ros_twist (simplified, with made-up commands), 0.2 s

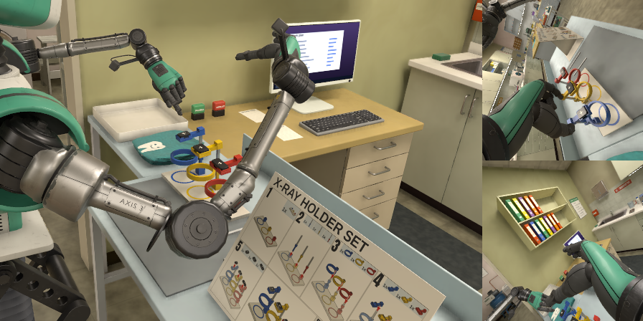R 560 -81 1354, -13 98 -16, 94 18 28, 96, tips 15 -12 123, 21 106 124, 4 106 125, -13 107 122, -28 104 102. L 528 279 1082, 40 -5 -91, 2 100 -4, 39, tips 15 -10 125, 15 -84 125, 7 -44 74, -10 -40 66, -22 -39 59. Base. Camera -86 -959 1614, 52 73 -45, 84 -54 8

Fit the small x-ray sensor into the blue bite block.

right_twist: {linear: {x: 0.000, y: 0.000, z: 0.000}, angular: {x: 0.00, y: 0.00, z: 0.00}}
right_gripper: {position: 0.096}
right_thumb: {thumb_x: 0.000, thumb_y: 0.000, thumb_z: 0.000}
right_index: {index_x: 0.000, index_y: 0.000, index_z: 0.000}
right_middle: {middle_x: 0.000, middle_y: 0.000, middle_z: 0.000}
right_ring: {ring_x: 0.000, ring_y: 0.000, ring_z: 0.000}
right_little: {little_x: 0.000, little_y: 0.000, little_z: 0.000}
left_twist: {linear: {x: -0.162, y: -0.082, z: 0.087}, angular: {x: 0.00, y: 0.00, z: 0.00}}
left_gripper: {position: 0.040}
left_thumb: {thumb_x: 0.000, thumb_y: 0.000, thumb_z: 0.000}
left_index: {index_x: 0.000, index_y: 0.000, index_z: 0.000}
left_middle: {middle_x: 0.000, middle_y: 0.000, middle_z: 0.000}
left_ring: {ring_x: 0.000, ring_y: 0.000, ring_z: 0.000}
left_little: {little_x: 0.000, little_y: 0.000, little_z: 0.000}
cmd_vel: {linear: {x: 0.000, y: 0.000}, angular: {z: 0.00}}
